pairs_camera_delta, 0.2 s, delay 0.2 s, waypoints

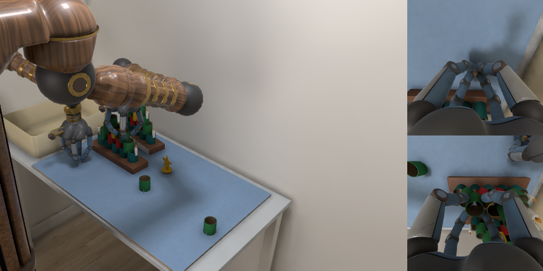R -336 -15 1689, -8 87 49, -10 -49 86, 46, tips 0 -34 178, 33 0 178, 0 32 178, -34 0 178. L -538 89 1712, -7 86 50, -99 0 -13, 11, tips 0 15 179, 15 0 179, 0 -15 179, -16 0 179. Base. Camera 1021, 7 -86 -50

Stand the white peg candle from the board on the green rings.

R: position x=+12 y=-20 z=-23 rotation rx=+0.8 ry=+0.2 rz=-0.4 grip=+7 thumb thumb_x=+0 thumb_y=-2 thumb_z=+0 index index_x=+3 index_y=+0 index_z=+0 middle middle_x=+0 middle_y=+4 middle_z=+0 ring ring_x=-3 ring_y=+0 ring_z=+0 | L: position x=+2 y=-26 z=-15 rotation rx=+0.3 ry=+0.1 rz=-0.1 grip=-11 thumb thumb_x=+0 thumb_y=-3 thumb_z=-3 index index_x=-5 index_y=+0 index_z=-4 middle middle_x=+0 middle_y=+6 middle_z=-5 ring ring_x=+5 ring_y=+0 ring_z=-4 | base forward=+0 left=+0 turn_left=+0.0
